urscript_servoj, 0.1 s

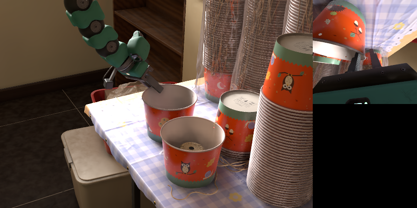R joints 3 11 -7 33 5 -10 -8, 621 -53 120, 67 -14 -73, -10 96 -28, 29. Torso joints 295. Camera 70 -1040 689, 43 76 -49, 88 -48 2
servoj([0.0565, 0.1993, -0.1250, 0.5815, 0.0918, -0.1727, -0.1397])
rq_move(189)
set_torso([0.295])

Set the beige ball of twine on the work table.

servoj([0.0442, 0.1883, -0.1252, 0.5878, 0.0989, -0.1691, -0.1357])
